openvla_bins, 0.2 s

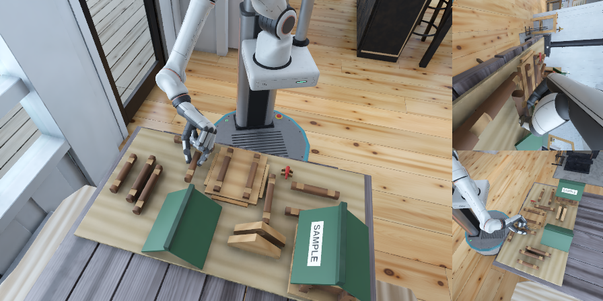R -108 32 1030, -20 98 5, 97 21 -11, 6, tips 21 47 176, 22 84 178, 9 62 93, -14 58 82, -31 58 74. Base. Camera 872, 0 -64 -77

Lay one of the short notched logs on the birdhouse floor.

130 120 119 129 101 123 0 128 128 128 128 128 128 128 129 126 128 129 127 128 129 127 128 128 128
